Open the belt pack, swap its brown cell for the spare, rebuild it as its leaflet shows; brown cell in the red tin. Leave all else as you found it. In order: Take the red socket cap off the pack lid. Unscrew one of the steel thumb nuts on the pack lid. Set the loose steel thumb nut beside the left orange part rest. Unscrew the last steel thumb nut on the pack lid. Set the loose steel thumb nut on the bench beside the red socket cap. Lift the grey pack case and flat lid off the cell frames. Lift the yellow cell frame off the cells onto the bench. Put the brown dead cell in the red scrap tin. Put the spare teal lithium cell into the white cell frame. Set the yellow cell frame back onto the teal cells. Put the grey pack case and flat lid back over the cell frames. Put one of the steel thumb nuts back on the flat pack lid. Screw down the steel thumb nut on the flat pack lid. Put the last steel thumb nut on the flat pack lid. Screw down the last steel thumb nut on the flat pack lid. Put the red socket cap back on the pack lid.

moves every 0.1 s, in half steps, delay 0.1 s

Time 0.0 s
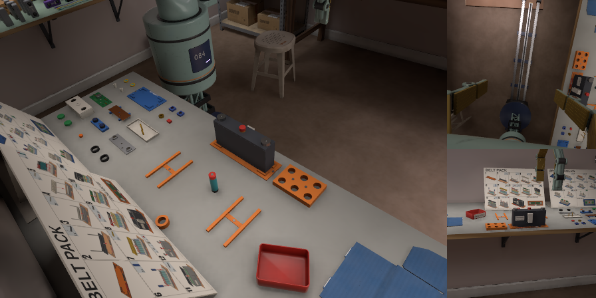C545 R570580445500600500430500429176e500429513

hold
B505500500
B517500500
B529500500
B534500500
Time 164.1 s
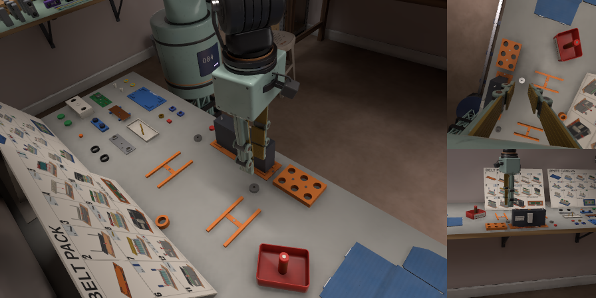C545 R505624357500600501443501418040e482461442

R500564500
R500550500
R500528500
hold
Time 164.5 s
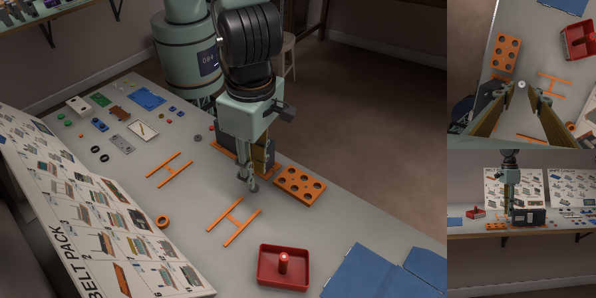C545 R505637357500600501443501418040e484468437

hold
hold
hold
R502516500
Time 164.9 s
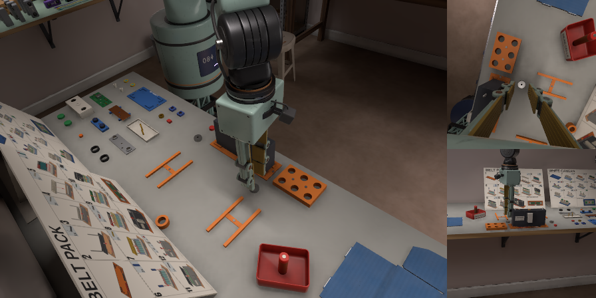C545 R505637357500600500443500418040e484468437

R502534500
R502542498
R500534500
R500522500
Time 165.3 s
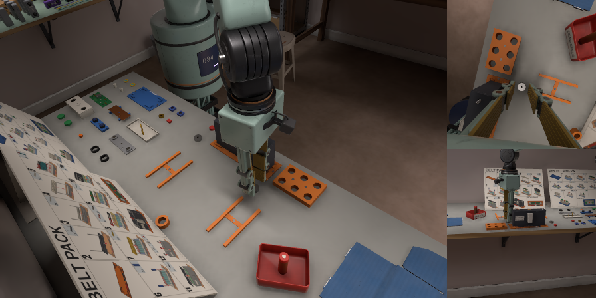C545 R506644357500600501443500418040e485472434

R500514500
R500506500
hold
hold
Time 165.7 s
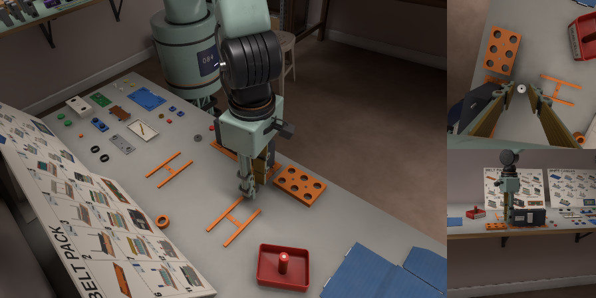C545 R506647357500600500443500418040e485474432

R500500500500500500477
hold
hold
hold
hold
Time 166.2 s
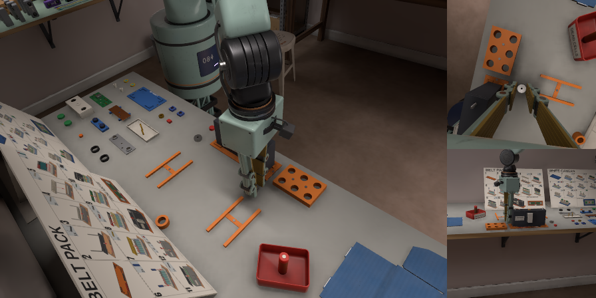C545 R506647357500600500443500418023e485474432

hold
R500500500500500500493
R500500500500500500504
hold
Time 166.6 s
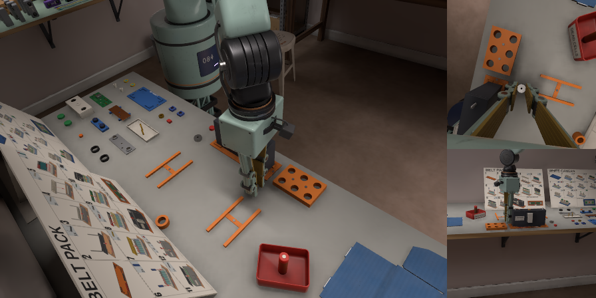C545 R506647357500600500443500418022e485474432

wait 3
R500476500
R500450500
R500426500
R500420500
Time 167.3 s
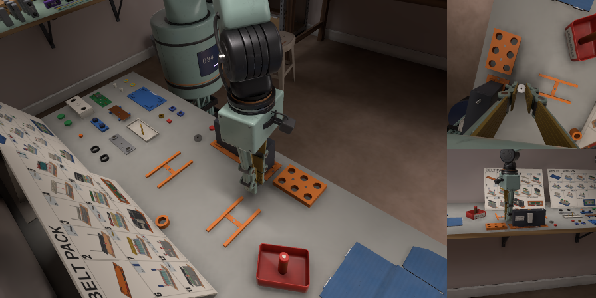C545 R506639357500600500443500418022e484468437

R500420500
R500424502502496500500
R505434509502478500500
R510440521500458500500
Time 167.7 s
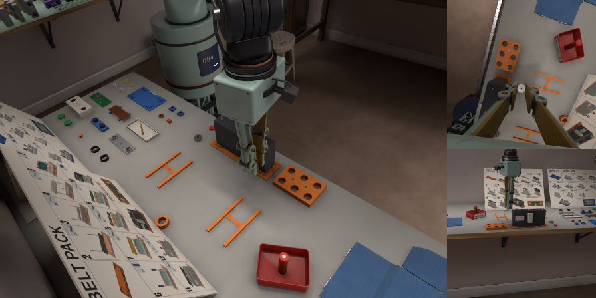C545 R506622358501600500446500416022e482459445

R520440536500450502500
R526438549502450502500
R528440553502450502500
R528450553502448500500
